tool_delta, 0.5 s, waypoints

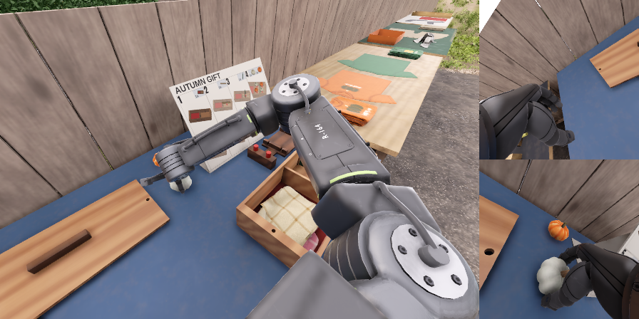R -188 480 412, -1 100 4, -32 -4 95, 62, tips 12 3 105, 20 78 106, 5 77 105, -8 35 48, -18 35 43. L -498 314 -202, 0 100 0, 89 0 -45, 44, tips 13 -11 105, 17 -67 105, 3 -68 105, -11 -68 102, -24 -70 92. Base. Head -40 43. Camera 506, 0 68 73, 100 0 0

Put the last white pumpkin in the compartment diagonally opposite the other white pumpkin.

R500500490500500500485t500514499i499491500m500493499r500501499l501499500 L500500500500500500501t500500500i500500500m500500500r500500500l500500500 B500500500
